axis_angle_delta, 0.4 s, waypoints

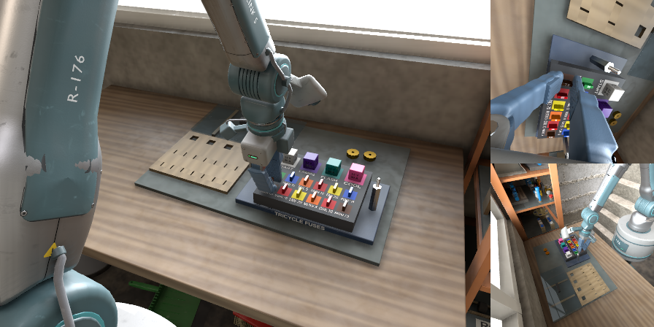R 527 -19 67, 22 0 -98, 98 -1 22, 17. Base. Camera -29 -254 559, 71 37 -60, 44 -90 -4

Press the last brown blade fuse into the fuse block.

position: -0.1 0.0 -2.2; rotation: 0.82 0.57 0.04 0.5; gripper: 0.0
base: 0.0 0.0 0.0
